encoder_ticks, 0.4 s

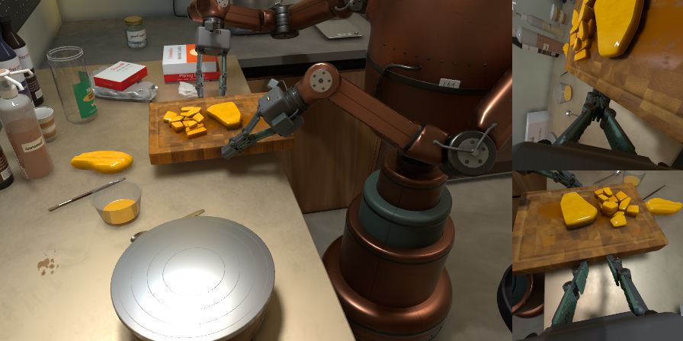R joints -25 54 44 108 -88 81 -61, 383 -527 977, 55 33 -77, 70 -69 19, 45. L joints 54 -4 -56 91 16 -69 127, 575 -319 967, 50 -60 -62, -45 44 -78, 0. Torso joints 404. Camera 1231 194 1526, -67 -45 -60, -56 83 0
1762,2665,2552,3276,1049,2967,1350,45,2657,1999,1416,3087,2227,1263,3488,0,404

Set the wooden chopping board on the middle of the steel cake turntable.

1849,2763,2527,3256,1110,2977,1410,44,2708,1996,1489,3136,2278,1199,3478,0,404
